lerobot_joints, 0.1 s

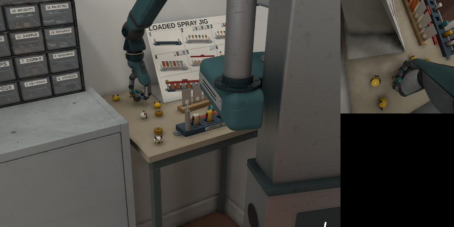R joints -32 66 69 44 159, 601 339 42, 36 48 -80, -48 -64 -60, 9, tips 17 47 120, 23 71 99, 4 72 105. Torso joints 720. Base. Camera -708 412 551, 90 -15 -42, -17 -98 -2
{"j1.pos": -32.2, "j2.pos": 66.3, "j3.pos": 69.4, "j4.pos": 44.2, "j5.pos": 159.2, "grip.pos": 9, "thumb_x.pos": 17.1, "thumb_y.pos": 47.4, "thumb_z.pos": 119.8, "index_x.pos": 23.1, "index_y.pos": 70.6, "index_z.pos": 99.4, "middle_x.pos": 4.4, "middle_y.pos": 72.0, "middle_z.pos": 105.1, "t1.pos": 719.9, "forward.pos": 0.0, "left.pos": 0.0, "turn_left.pos": 0.0}

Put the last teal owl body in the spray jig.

{"j1.pos": -30.3, "j2.pos": 58.8, "j3.pos": 80.3, "j4.pos": 39.8, "j5.pos": 145.0, "grip.pos": 0, "thumb_x.pos": 17.9, "thumb_y.pos": 55.5, "thumb_z.pos": 115.8, "index_x.pos": 23.0, "index_y.pos": 69.2, "index_z.pos": 99.6, "middle_x.pos": 4.5, "middle_y.pos": 71.3, "middle_z.pos": 105.1, "t1.pos": 720.0, "forward.pos": 0.0, "left.pos": 0.0, "turn_left.pos": 0.0}
